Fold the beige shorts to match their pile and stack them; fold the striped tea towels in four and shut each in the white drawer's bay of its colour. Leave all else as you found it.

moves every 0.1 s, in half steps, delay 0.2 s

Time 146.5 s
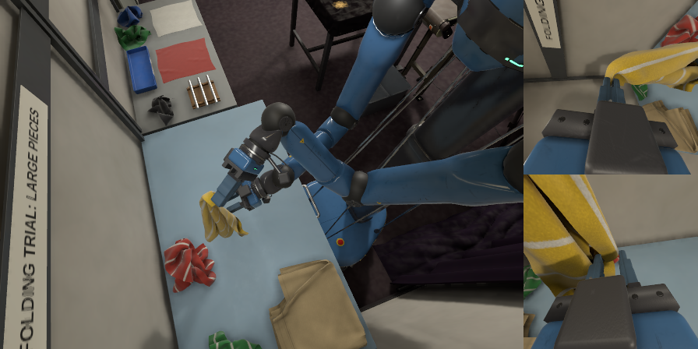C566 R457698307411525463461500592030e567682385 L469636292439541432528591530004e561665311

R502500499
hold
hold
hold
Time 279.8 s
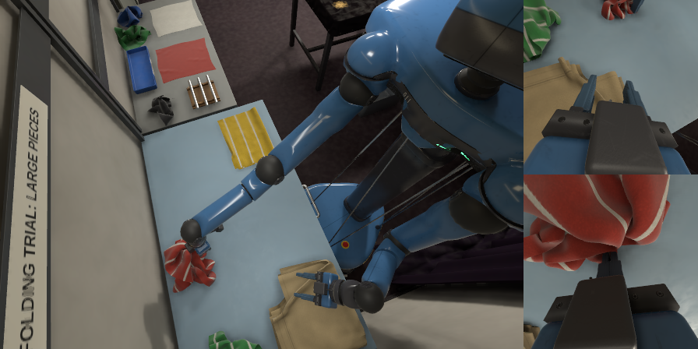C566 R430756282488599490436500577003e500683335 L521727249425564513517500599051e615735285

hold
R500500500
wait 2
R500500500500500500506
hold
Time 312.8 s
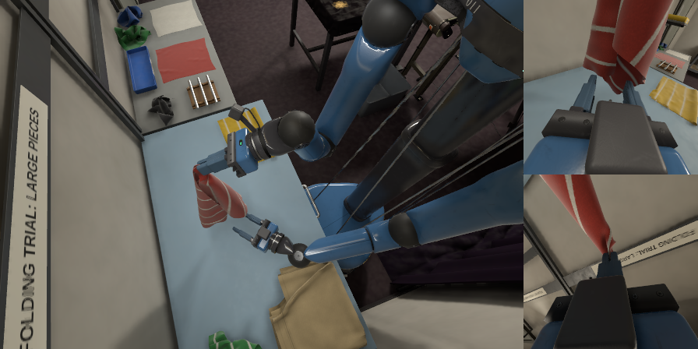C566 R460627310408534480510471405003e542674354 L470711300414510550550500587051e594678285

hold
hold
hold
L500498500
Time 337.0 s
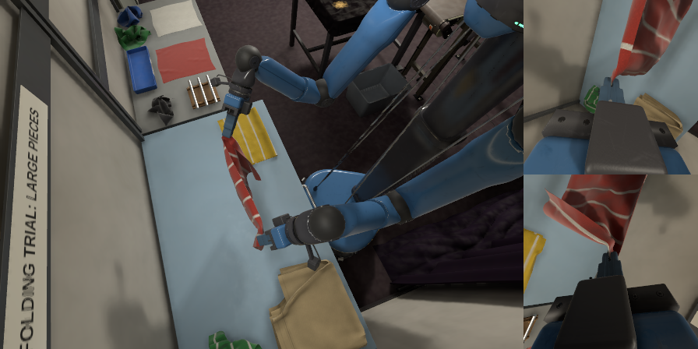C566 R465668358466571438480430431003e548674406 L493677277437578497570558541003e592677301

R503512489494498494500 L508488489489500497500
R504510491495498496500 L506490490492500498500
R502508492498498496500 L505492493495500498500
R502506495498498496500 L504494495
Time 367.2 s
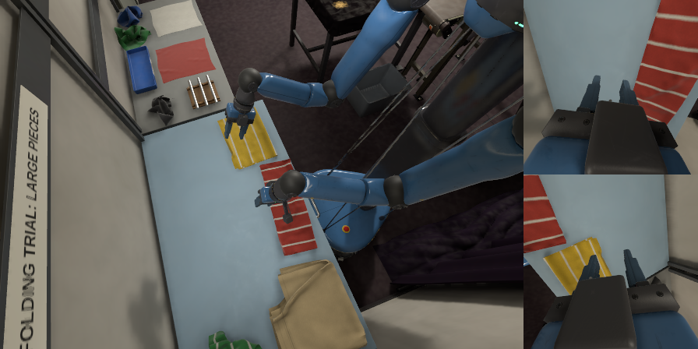C566 R464698378467590471409461485047e556677408 L492717319459591504590540518038e594678313

R454470507493526488500 L494426549509502509505
R454470507493526488500 L494426549507500510500
R454470507492526486500 L495426550508502511500
R454470507492526486500 L494426549508502511500
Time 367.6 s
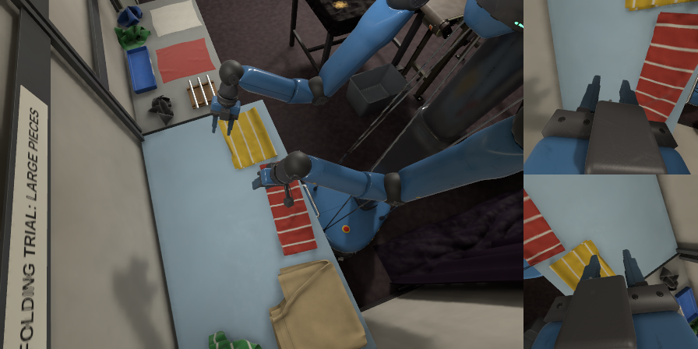C566 R453692379471592472404472506044e542671406 L490701330452587510587545520041e593677315

R454470507493526488500 L494426549507502510500
R454472507493526488500 L494426549507502510500
R454472507492524486500 L494428549507502510500
R456472508493524488500 L495430546507502510500
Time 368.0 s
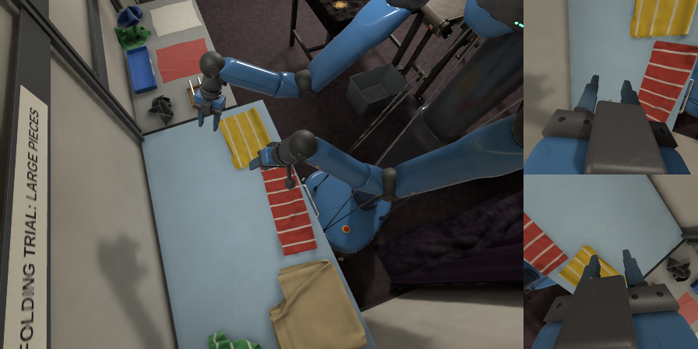C566 R443686381476593473405483527044e530663406 L489684341445582516583551521043e589676318

R459474508494524489500 L496434543507502508500
R464478506494520489500 L496442539507500508500
R472480504495516491500 L497454531504500507500
R480486502497510495500 L500468521503502505500
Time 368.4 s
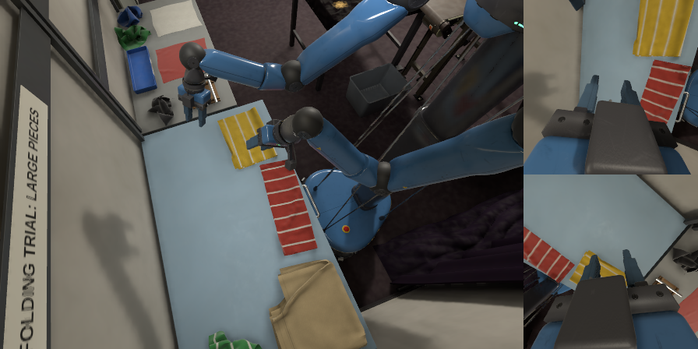C566 R433680382480594472411495545044e519653406 L488668351440577521580556523043e583673323

R488492502497506499500 L499480512
R496494500 L500490504
R500498500500502500500
hold
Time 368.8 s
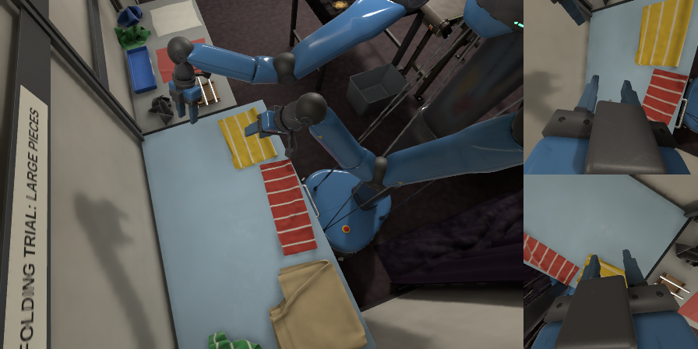C566 R428677383482594471415500553044e514647407 L487661356437574523578558524043e580671325

L500500500
hold
B502503507
B507509519
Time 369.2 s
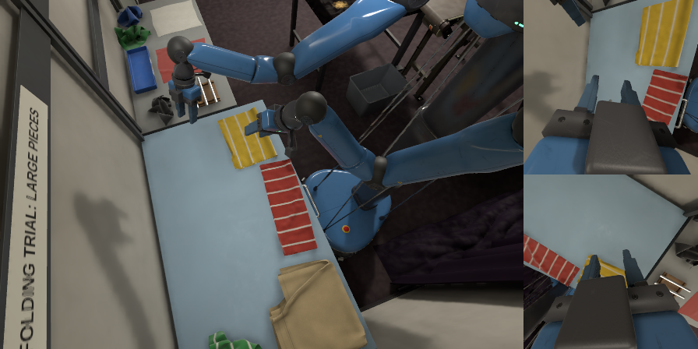C566 R428677383482594471415500553044e514647407 L487660357437574523578558524043e580671325

B512515532
B516521543
B519526554
B522530562
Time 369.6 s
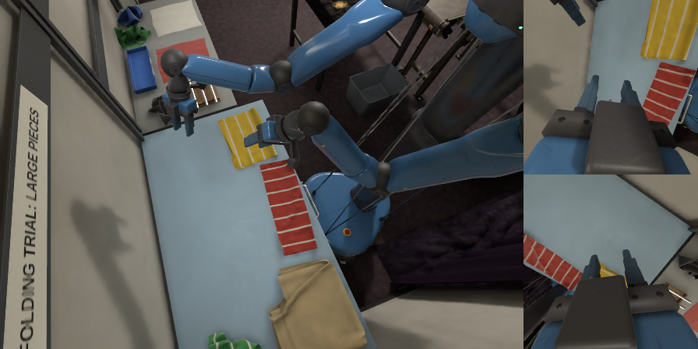C566 R426676364484594469412500547044e510647396 L487660343436574518576559529043e581671319

B524533569
B525535572
R504496500 B525535573
B524535572
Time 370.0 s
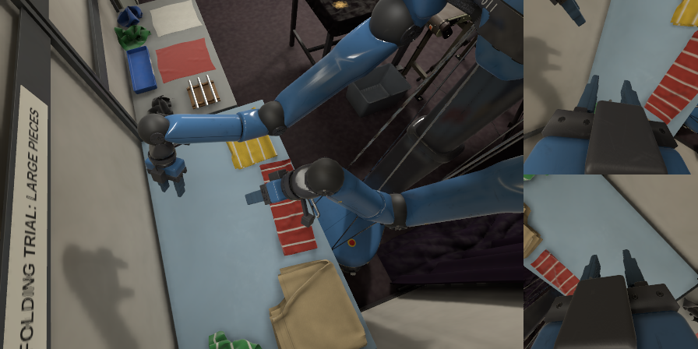C566 R426677307491594467404500529044e503647359 L490661298433574505568558544043e588671296

B523533568
B522529561
B519525552
B515520541
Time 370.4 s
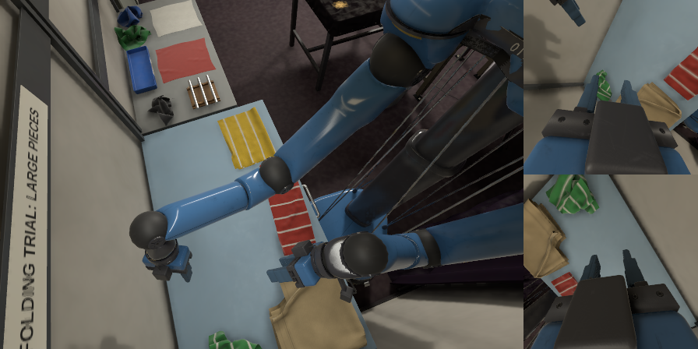C566 R440677248498594466400500507044e505647315 L505661253434574491557558558043e600671272

B510514529
B506507517
hold
hold
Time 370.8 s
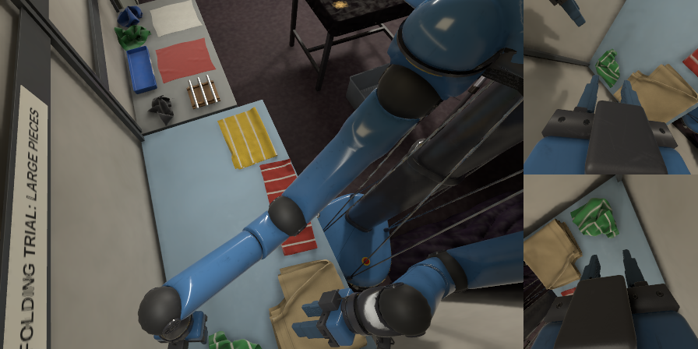C566 R453677218501594467400500496044e510647288 L517661230435574484550558564043e610671259

hold
hold
hold
hold
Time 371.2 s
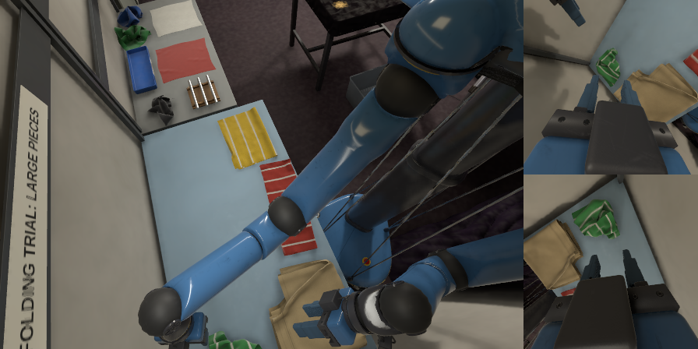C566 R453677219502594466400500496044e510647287 L516660231435574483550558564043e611671258

hold
hold
hold
hold
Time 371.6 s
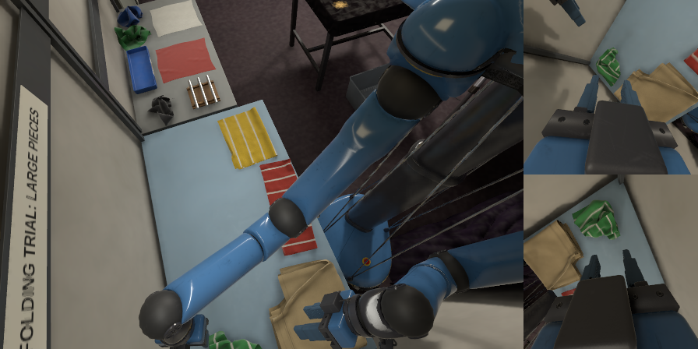C566 R453677218501594466400500496044e510647287 L517661230435574483550558564043e611671258

R500504500 L500504500
R502512499e500512500 L502512499e500512500
R502522499e500526500 L502522499e497524499
R502532499e500534500 L500532500e497534499
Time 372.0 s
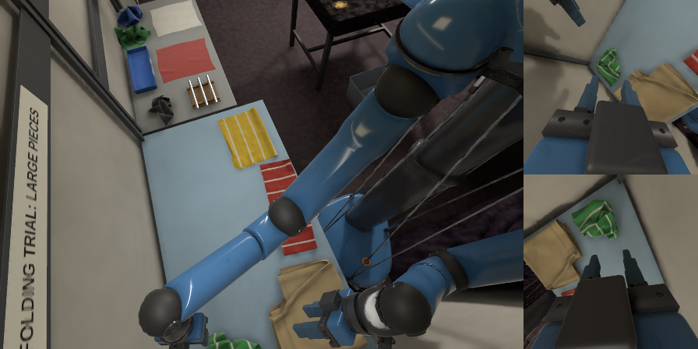C566 R453677218502594466400500496044e510647287 L516661231435574483550558564043e611671258

R500538500e500538500 L500538500e500538500
R498546501e501542502 L500546500e505542502
R498548501e501542502 L500548500e505544502
R501546502e501542502 L501546502e503542501
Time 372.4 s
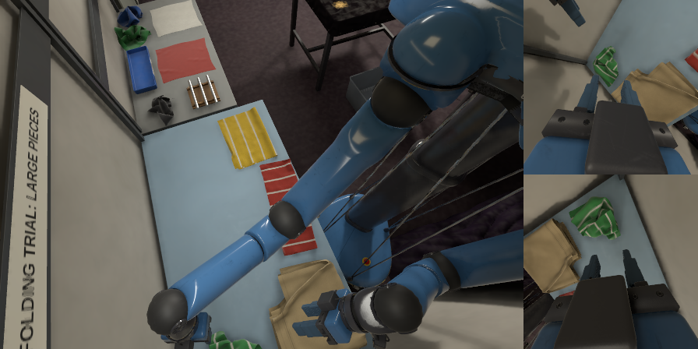C566 R453685218502594466400500496044e510654287 L517669230435574483550558564043e611678258

R503540501e500542500 L501542502e500540500
R502538499e500540500 L500538500e500540500
R500536500e499538498 L500536500e497538499
R500538500e500540500 L500538500e500540500
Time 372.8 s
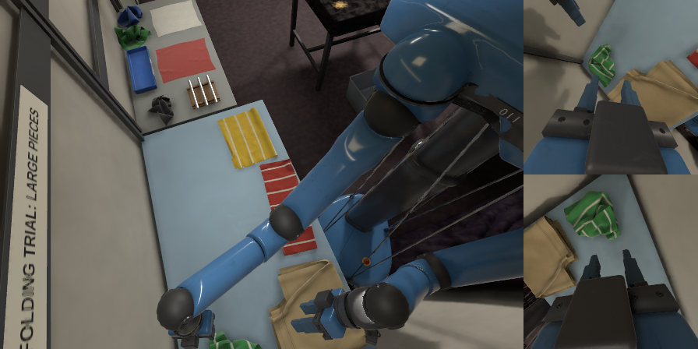C566 R453696218502594466400500496044e511663287 L517680231435574483550558564043e612687258

R500540500e500540500 L500540500e500540500
R500540500e500540500 L500538500e500540500
R500536500e500540500 L502536499e497540499
R500538500e500540500 L503538501e500542500
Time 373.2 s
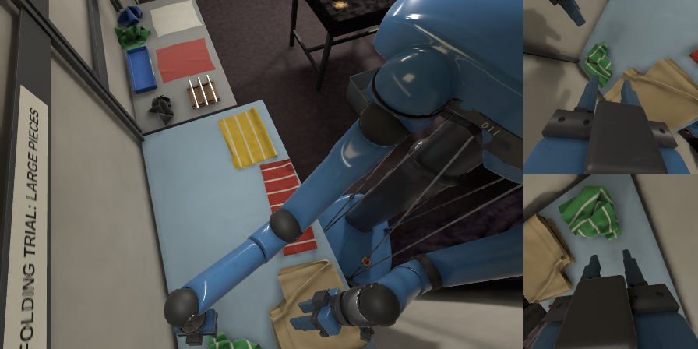C566 R453705218502594466400500496044e511672287 L517688231435574483550558564043e612696258

R500540500e500540500 L501542502e500542500
R501542502e500542500 L500542500e500542500
R501540502e500542500 L500540500e500540500
R500540500e500540500 L500538500e500540500
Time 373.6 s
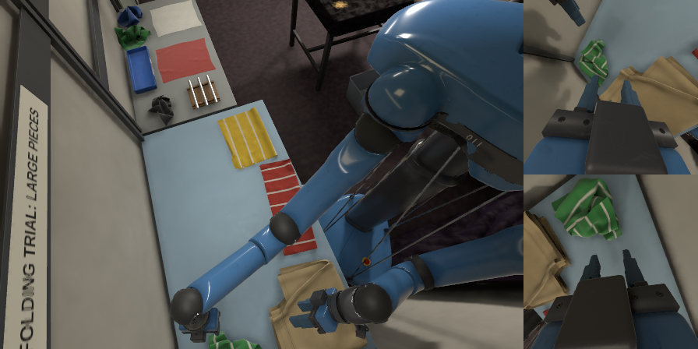C566 R453714218502594466400500496044e510681287 L517698231435574483550558564043e612705258

R500538500e500540500 L500538500e500540500
R502538499e500540500 L500540500e500540500
R500538500e500540500 L500538500e500540500
R500538500e500540500 L501538502e500540500
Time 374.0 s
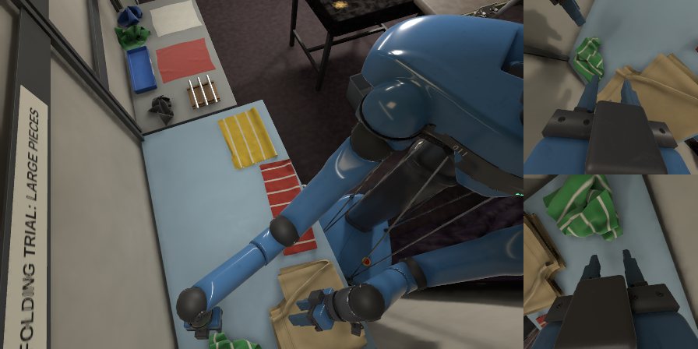C566 R453723218502594466400500496044e510690287 L517706230435574483550558564043e612714258

R500540500e500540500 L501540502e500540500
R500538500e500540500 L500538500e500540500
R501530502e499538498 L500530500e495536498
R501518502e499530498 L500520500e492528498
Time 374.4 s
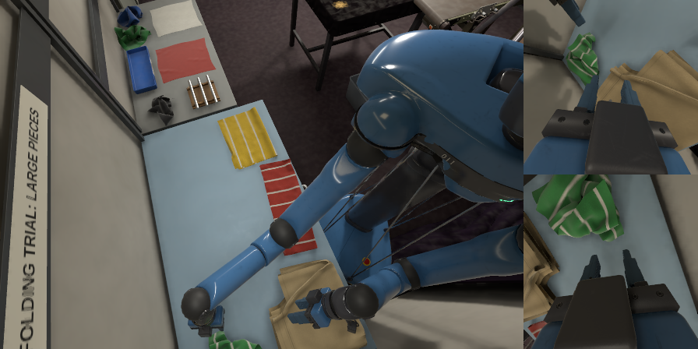C566 R453732218502594466400500496044e510699287 L517715231435574483550558564043e612723258

R500510500 L501510502e497516499
hold
hold
R503500501
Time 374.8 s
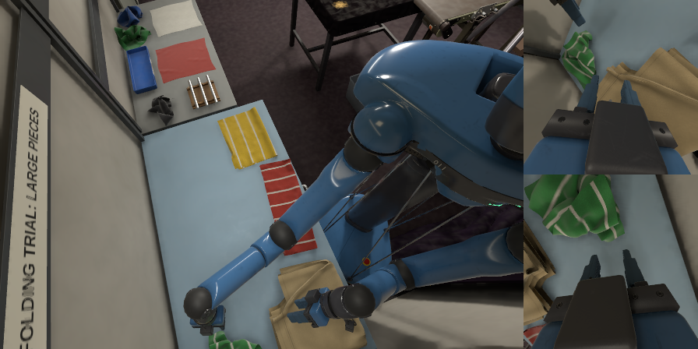C566 R453735218502594466400500496044e510705287 L516719231435574483550558564043e611730258

hold
hold
R498502496500498500500
R496504493500496500497 L502500499
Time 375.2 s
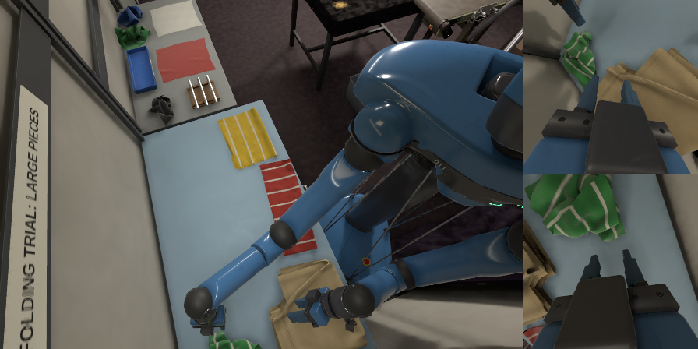C566 R453735218502594466400500496044e510705287 L517719231435574483550558564043e611729258

R492508486500494500500
R489512483500490500500
R490516481501488502500
R490518481501488502500
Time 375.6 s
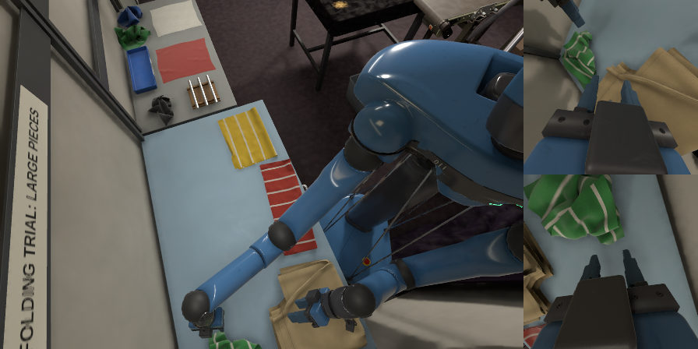C566 R452737216503594466400500492041e509703286 L517719231435574483550558564043e611730258

R490520482500490500500
R490518482500490500496
R493520483501490502500
R496520484501492502500
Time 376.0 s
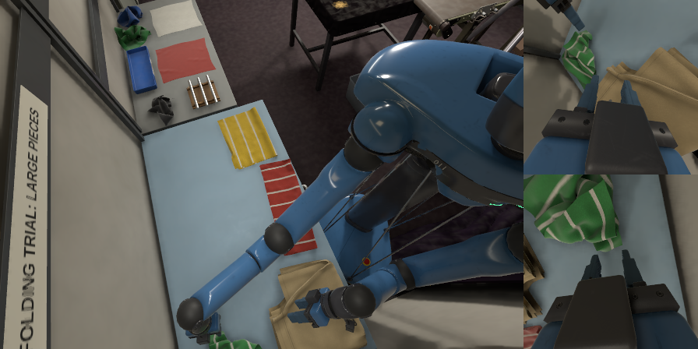C566 R449741212506594467401500483037e507697283 L517719230435574483550558564043e611730258

R498522488500494500500 L500500500
R499524489500496500500
R500524491
R502524492
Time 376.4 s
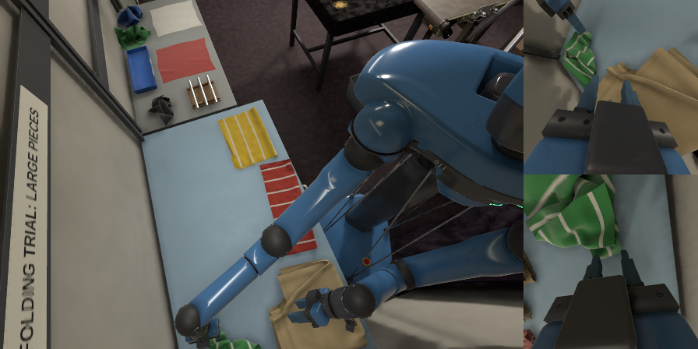C566 R449746208508595468403500477037e505691280 L517719230435574483550558564043e611730258

R502522492
R503520494500502500500
R503516496
R501510497
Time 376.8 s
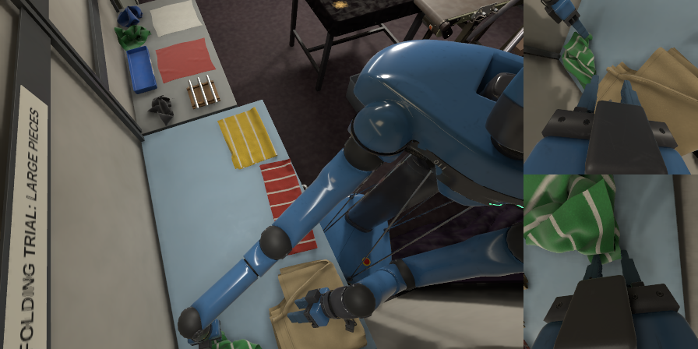C566 R449752206508595468403500477037e504688278 L517719230435574483550558564043e611730258

R500504500500500500497
R500500500500500500496
R500500500500500500508
hold
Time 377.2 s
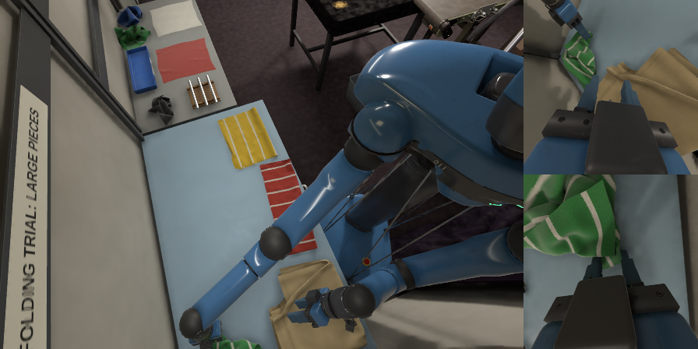C566 R449754206508595468403500478037e504687277 L517719230435574483550558564043e611730258

hold
R500500500500500500503
hold
hold
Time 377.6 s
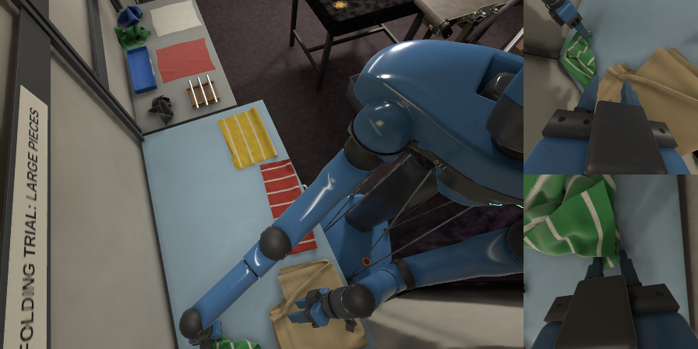C566 R449754206508595468403501478036e504686277 L517719230435574483550558564043e611730258

hold
hold
hold
R504500498
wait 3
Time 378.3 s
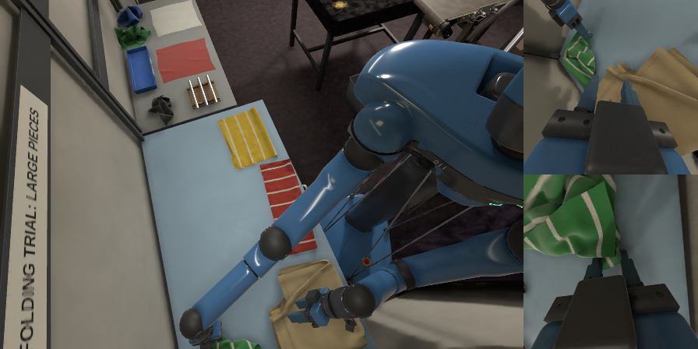C566 R450754206508595468403501478036e504686277 L517719231435574483550558564043e611730258

R501500497
R503500496
R504502495
hold
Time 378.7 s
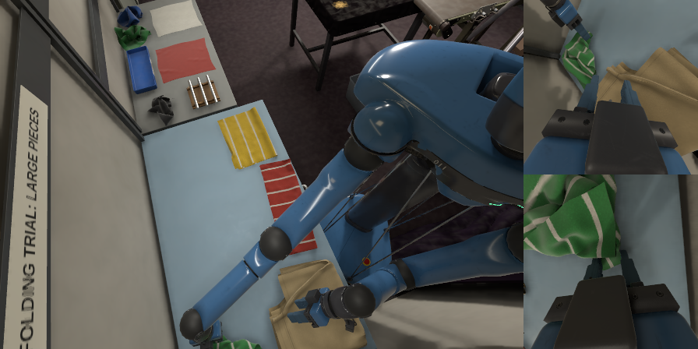C566 R450754205508595468403501478036e504686277 L517719231435574483550558564043e611730258

R502502499500500500494
R503502501
R505502502500500500490
R505502502
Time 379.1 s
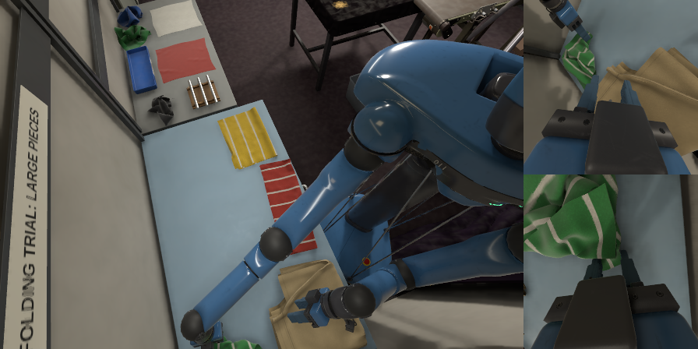C566 R450754205508595468403501478030e504686277 L517719230435574483550558564043e611730258

R504502500498500501495
R504502500
R504504500500500500496
R504506500
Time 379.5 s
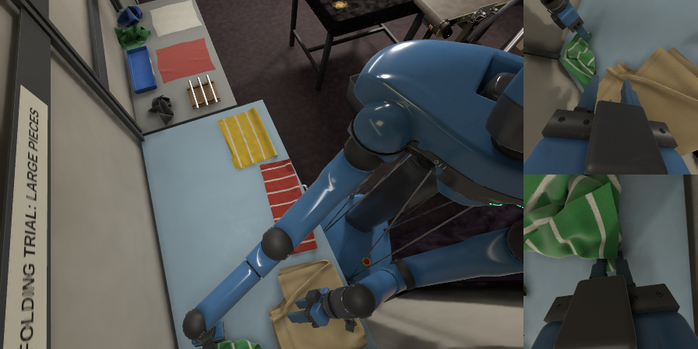C566 R451755205507594468403500478021e505689277 L517719230435574483550558564043e611730258

R504504500500500500495
R507506501
hold
R505506502
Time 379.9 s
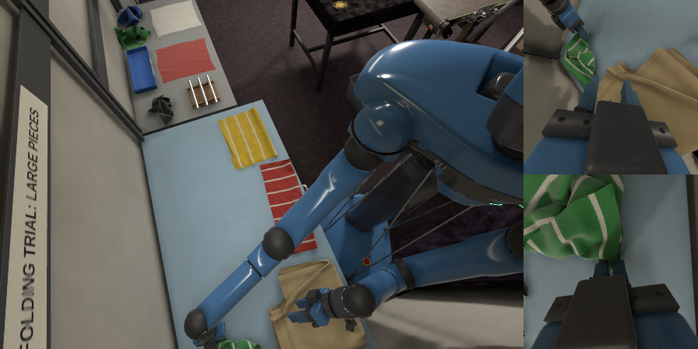C566 R452755205507594468403500478012e506690278 L517719231435574483550558564043e611730258

R507506501
hold
R503506501
hold
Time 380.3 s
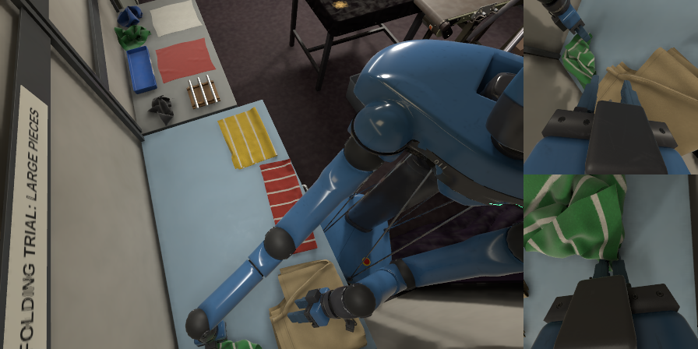C566 R453755205507594468403500478012e507693278 L517719231435574483550558564043e611730258

hold
R501506502502500499494
R501506502502500499494
R503506501500500500494
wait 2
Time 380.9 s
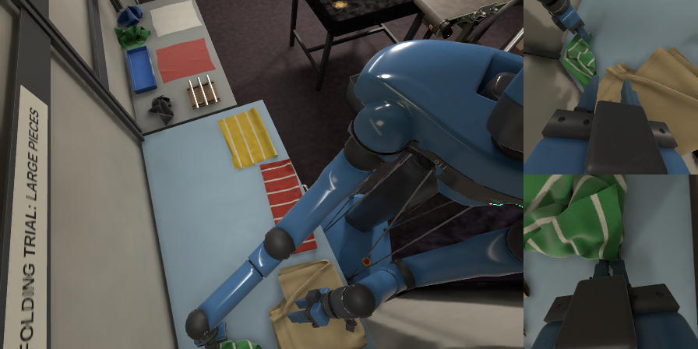C566 R453755205507594468403500478012e507692278 L517719231435574483550558564043e611730258

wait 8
R500500500
R501500502
R501494506
R501486511
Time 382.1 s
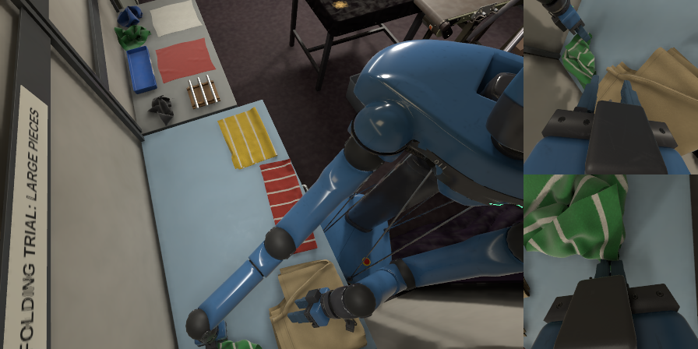C566 R453755205507594468403500478007e507693278 L517719231435574483550558564043e611730258

R502482512502500499500
R500480513
R501480515
R503482519
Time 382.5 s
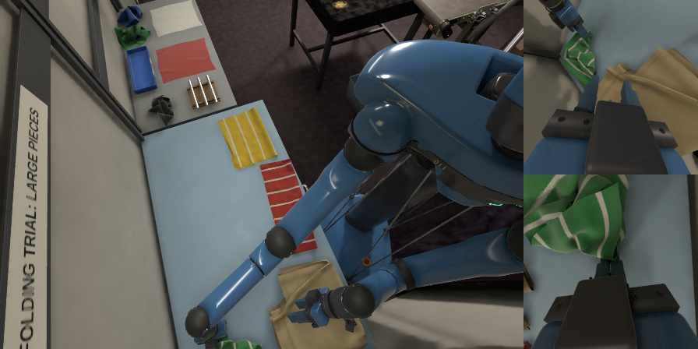C566 R453752207508595469403500478007e508696280 L517719231435574483550558564043e611730258

R503482519498502501500
R504484520497504499500
R504484520497504499500
R502486521497504499500
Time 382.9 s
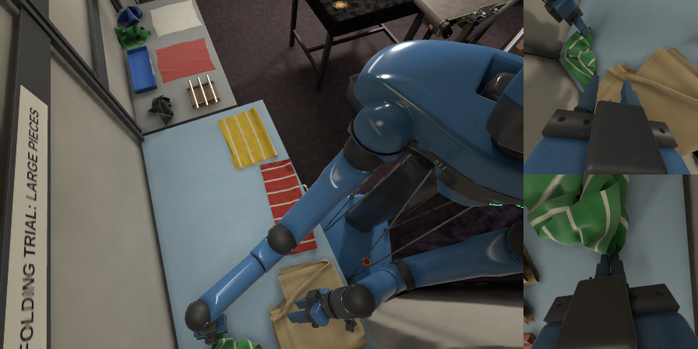C566 R454748211507594468402500479007e509700283 L517719230435574483550558564043e611730258

R503486523497504499500
R503486523497504499500
R504488525499504498500
R504490525499504498500
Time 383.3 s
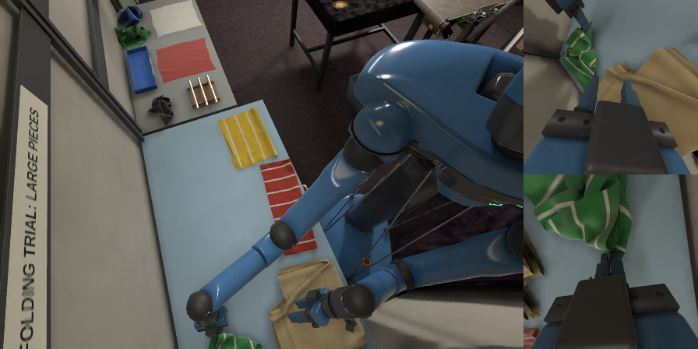C566 R454745216506594466402500482007e511706286 L517719230435574483550558564043e611730258

R503492523497504499500
R503494519
R503496514500502500500
R500498509500502500500
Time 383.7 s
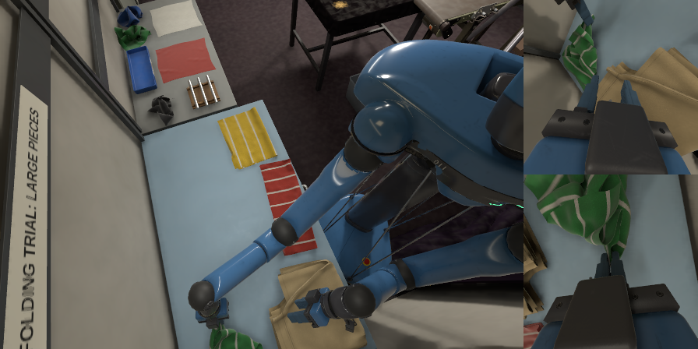C566 R455743222506593464401500485007e512710291 L517719231435574483550558564043e611730258

R500498504
hold
hold
hold
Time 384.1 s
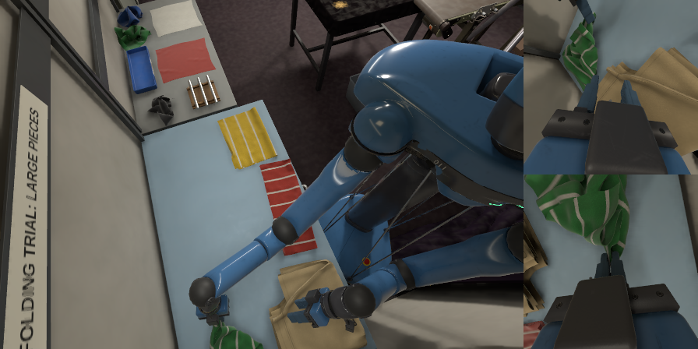C566 R455742223505593464401500486007e512711292 L517719230435574483550558564043e611730258

B500500499
B499498492
B498495479
B497491464
B495488451
B493486441
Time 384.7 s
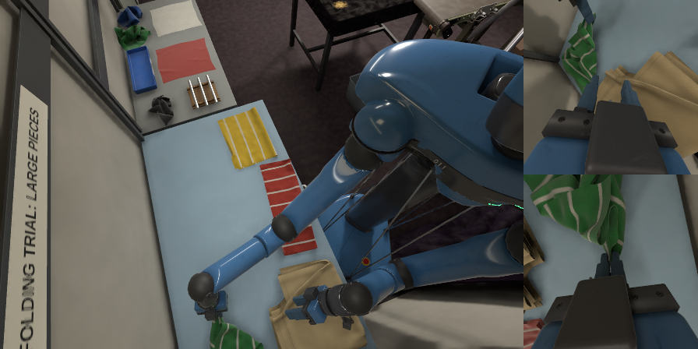C566 R451742231503593464400500490007e510711300 L512719236434574486553558562043e606730260

B493484434
B493484430
B493484431
B493485435
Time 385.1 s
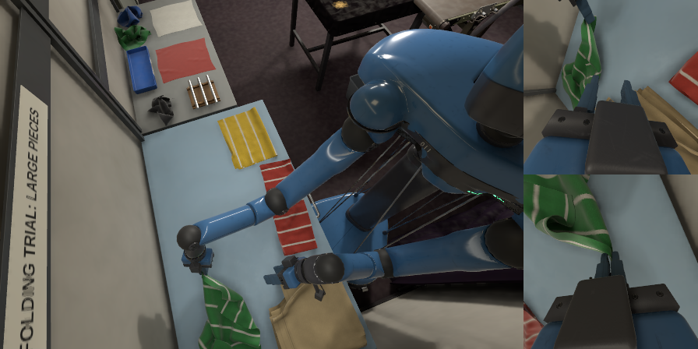C566 R434742272497593464400500509007e505711329 L495719265433574498564558551043e591730271

B494487443
B495489453
B497492466
B498496481
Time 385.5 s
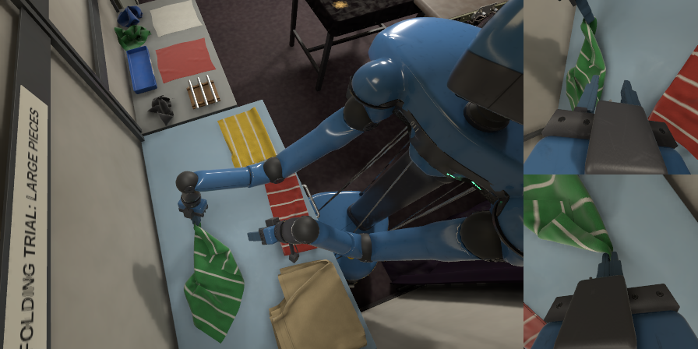C566 R425742315490593465404500528003e505711355 L484719296434574511572558538043e580730283

hold
hold
hold
hold
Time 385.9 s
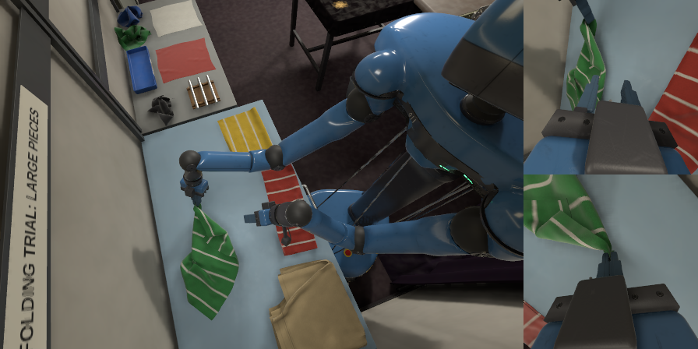C566 R424742326488593465405500533003e506711360 L482719304435574514574558534043e579730285

hold
hold
hold
hold
